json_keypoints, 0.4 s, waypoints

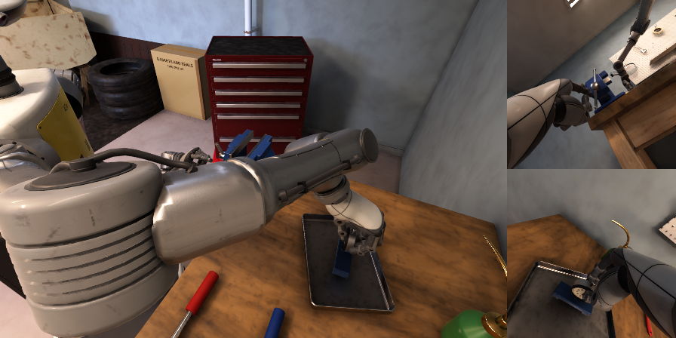R 697 -424 978, 5 0 -100, 75 -66 3, 10, tips 16 36 134, 24 63 136, 7 63 136, -11 56 131. L 472 92 806, 68 -69 -26, -18 19 -97, 0, tips 27 -85 102, 31 -119 131, 6 -44 70, -11 -41 63. Camera 390 -659 1451, 24 72 -65, 95 -32 1
{"right": {"points": [691.0, -424.8, 1097.4, 685.6, -414.3, 977.0, 708.3, -434.5, 978.0], "thumb": [16.2, 36.3, 134.1], "index": [24.4, 62.7, 135.8], "middle": [6.9, 63.1, 135.7], "ring": [-11.1, 56.2, 131.1]}, "left": {"points": [390.8, 175.0, 836.7, 470.4, 94.2, 796.1, 473.9, 90.5, 815.4], "thumb": [27.2, -85.3, 101.9], "index": [30.9, -118.8, 131.5], "middle": [5.9, -43.9, 70.1], "ring": [-10.5, -40.6, 63.3]}}

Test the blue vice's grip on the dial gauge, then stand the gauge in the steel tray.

{"right": {"points": [690.3, -424.4, 1089.1, 688.9, -417.3, 968.9, 703.8, -430.6, 969.6], "thumb": [16.7, 60.4, 125.0], "index": [22.2, 47.4, 129.8], "middle": [5.9, 53.6, 131.7], "ring": [-11.1, 56.6, 131.1]}, "left": {"points": [390.6, 175.1, 836.6, 470.2, 94.3, 796.2, 473.7, 90.5, 815.5], "thumb": [27.1, -85.1, 102.0], "index": [30.8, -118.7, 131.5], "middle": [6.3, -43.8, 68.9], "ring": [-10.5, -40.5, 63.5]}}
